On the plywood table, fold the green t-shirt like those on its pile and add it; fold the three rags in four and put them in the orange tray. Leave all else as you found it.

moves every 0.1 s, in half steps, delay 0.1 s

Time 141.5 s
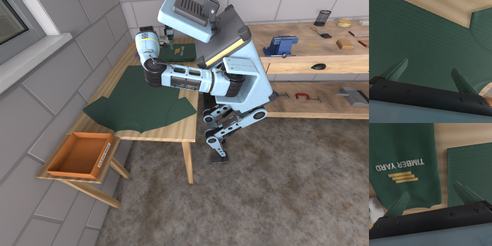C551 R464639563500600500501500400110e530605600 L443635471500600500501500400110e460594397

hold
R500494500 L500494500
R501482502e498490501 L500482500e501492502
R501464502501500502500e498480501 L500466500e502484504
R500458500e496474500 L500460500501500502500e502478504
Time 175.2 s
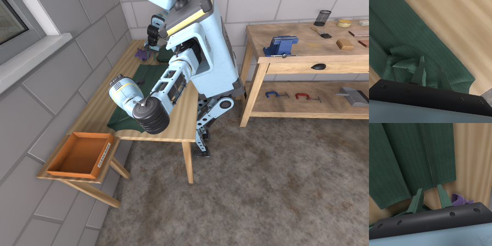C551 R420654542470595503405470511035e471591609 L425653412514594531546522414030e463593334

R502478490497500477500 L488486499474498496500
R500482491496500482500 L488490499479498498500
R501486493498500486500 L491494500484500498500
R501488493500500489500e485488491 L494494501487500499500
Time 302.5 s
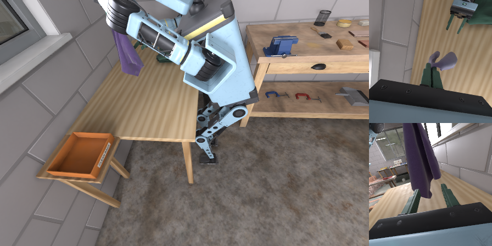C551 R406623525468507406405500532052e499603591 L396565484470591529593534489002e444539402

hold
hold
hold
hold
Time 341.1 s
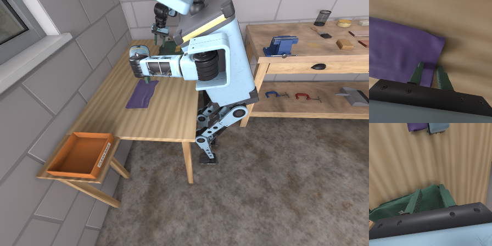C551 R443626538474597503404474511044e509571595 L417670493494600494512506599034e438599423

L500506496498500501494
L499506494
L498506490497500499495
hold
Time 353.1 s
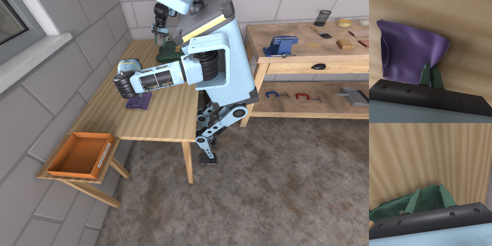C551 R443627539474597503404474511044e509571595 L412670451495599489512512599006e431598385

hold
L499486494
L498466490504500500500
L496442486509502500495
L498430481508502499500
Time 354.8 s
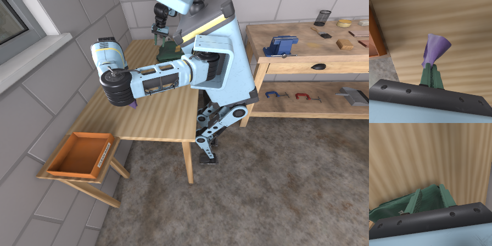C551 R443627539474597503404474511044e509571595 L402625421488599501548505587004e439577352

L468472431497528508500
L465478430496528506500
L463486431494528507500
L463490431492530508500e525496467
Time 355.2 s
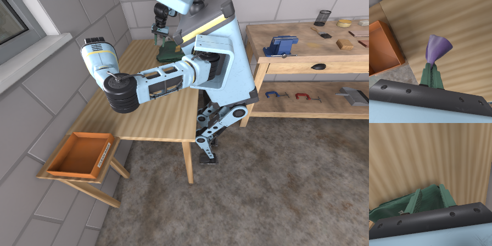C551 R443626539474597503404474511044e509571595 L395619406483599502565510575004e445575342

L463494431493530510500e524498470
L461494432492530508500e523500472
L460494430492530508500
L459496431492530508500
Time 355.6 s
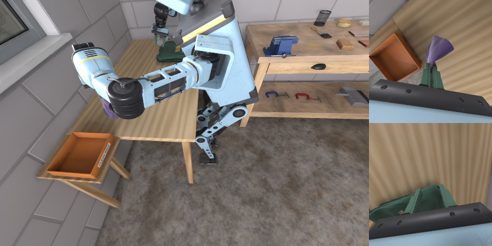C551 R443626539474597503404474511044e509571595 L387618392478598501579517558004e450575336

L457498432492530508500
L455496432492530508500
L455496432492530508500
L455498432492530508500
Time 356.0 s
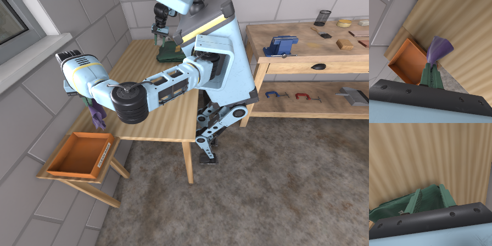C551 R443627539474597503404474511044e509571595 L377617377473596502589524539004e453576332

L453498433493530510500
L452498436491530510500
L448500437491530508500
L447502440491528508500
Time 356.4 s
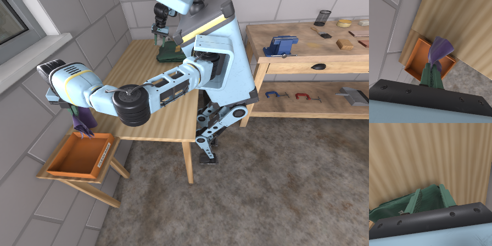C551 R443626539474597503404474511044e509571595 L367616362467594503593532517004e455578330

L446508443492526508500
L445512444492522508500
L449514453492518508500
L457512462492516508500
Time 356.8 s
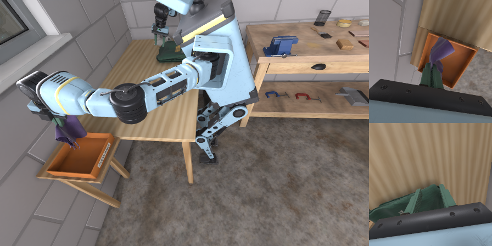C551 R443626539474597503404474511044e509571595 L355618350463593505593537498004e451579334

L466510471494512507500
L476506480495508504500
L487504490
hold
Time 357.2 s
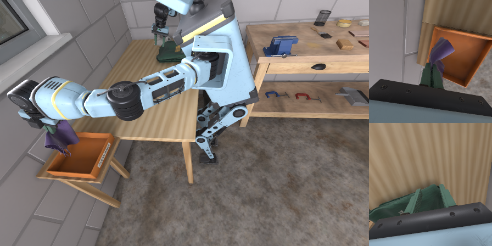C551 R443627539474597503404474511044e509571595 L349620345460592504591540490004e447580338

L500500500
hold
hold
hold
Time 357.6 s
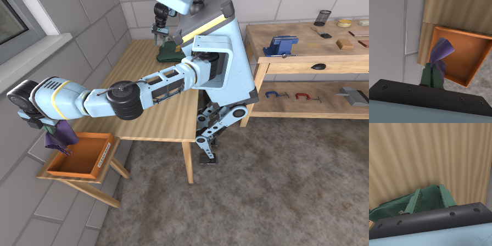C551 R443627539474597503404474511044e509571595 L348620345460591504591540490004e447580339

L500500500500502500500
hold
hold
hold
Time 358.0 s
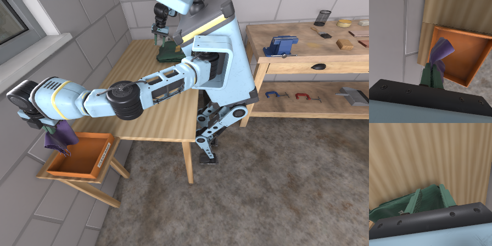C551 R443627539474597503404474511044e509571595 L348620344460591504591540489004e447580339

hold
hold
hold
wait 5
L491508500501500502500
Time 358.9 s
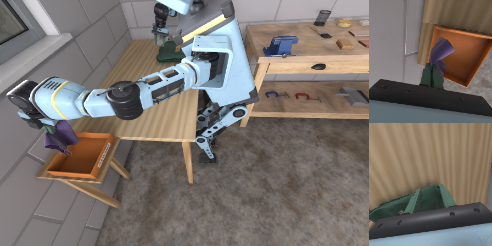C551 R443627539474597503404474511044e509571595 L348620345460591504591540489004e447580339

L481518502
L475532502
L473540503499500503500
L481548502
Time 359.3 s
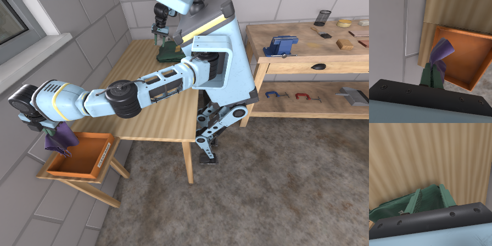C551 R443627539474597503404474511044e509571595 L344625345459591505591541489004e444582343

L494552501
L506554499501500502500
L514552496
L521550497e520514471
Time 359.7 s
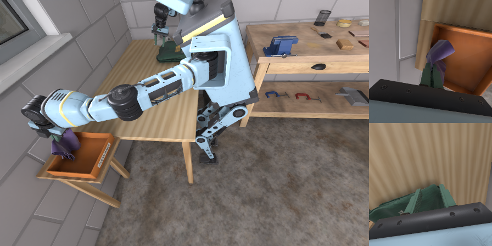C551 R443627539474597503404474511044e509571595 L343636345458591505590542490004e443587344

L525546498
L531542497501500502500
L535542495
L537540495501502502500
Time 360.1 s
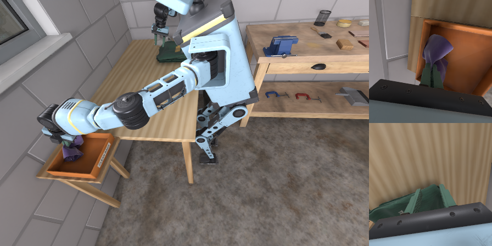C551 R443627539474597503404474511044e509571595 L349646344457590505590543490004e448590337

L536538497501502502500
L538538496501500502500
L540536496501500502500
L541536495501500502500
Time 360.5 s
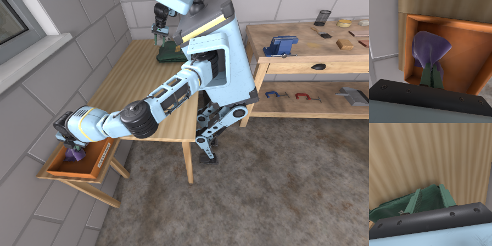C551 R443627539474597503404474511044e509571595 L357655343456590505589544490004e455593330

L541534495502500504500
L538532496
L531524497
L523518498499502503500
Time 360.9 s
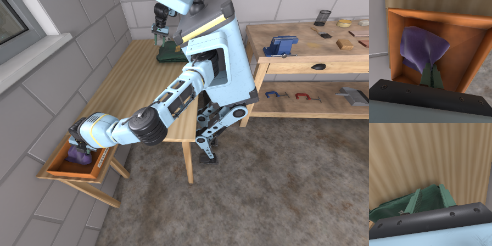C551 R443626539474597503404474511044e509571595 L366662342454589505588546490004e463594323

L516512497
L508506499500500500500
hold
hold
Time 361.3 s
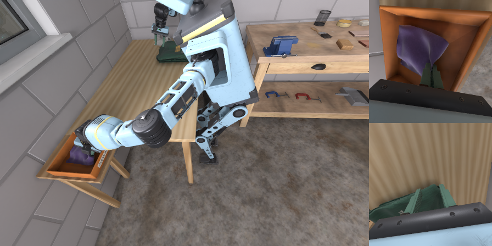C551 R443626539474597503404474511044e509571595 L369664342453588505588547490004e466595321

L500500500
L500500500500500500510
hold
L500498500500500500513
hold
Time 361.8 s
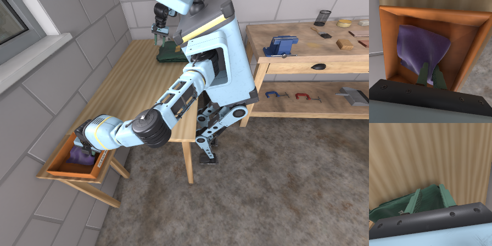C551 R443627539474597503404474511044e509571595 L368664342454588505588547490014e466595321

R499500503 L502496499500500500490
R498498510497508499500 L508492499
R494498520496516500500 L514486498500500500508
R492498532494524501500 L519478498
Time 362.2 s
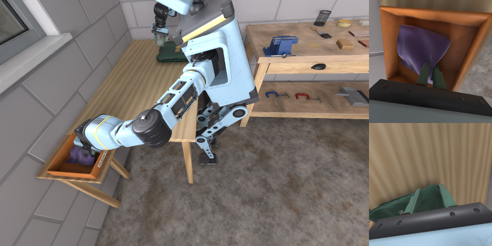C551 R443626539474597503404474513044e510571595 L369663342454588505588547490012e467594321

R490498542492530501500 L521470497
R488500542492532501500 L518466496499500498500
R487500541492534501497 L514466498500500496500
R487500541492534501497 L513466499500500496500
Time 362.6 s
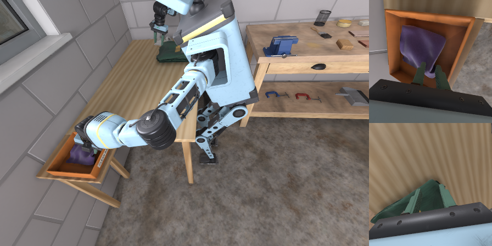C551 R440626547474597503409475534044e514574596 L373657341454589505588546490025e471592318

R488502542492532501500 L511466500502500495503
R489502544495532502500 L511464504504500494500
R487502545495534504500 L512462508506500493500
R487502545495534504500 L511460515508500492500
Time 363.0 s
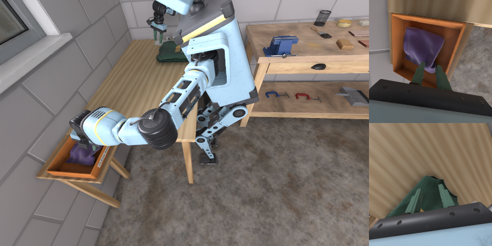C551 R438626556474596504421476557041e517576597 L376650341457590507590543490028e473590317

R490502546495534504500 L509460520508500492500
R489504549497534503500 L509462526508502492500
R489504549497534503500 L510462528508502492504
R487504550495532504500 L511466530508500492500
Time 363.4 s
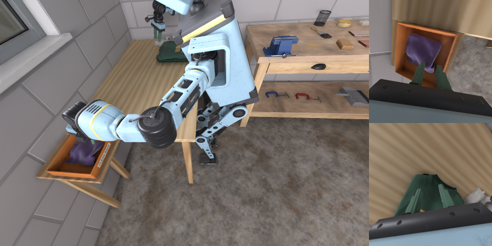C551 R435627567472596507439477576041e520578598 L378641346462592512592539492028e472588317

R485504550496532506500 L511468530508500492505e491486504
R487506554498534505500e504498500 L512472532511498491500e493486503
R487508556498534505500 L510474533513498490500
R483506560496532506500 L512478536515496489500
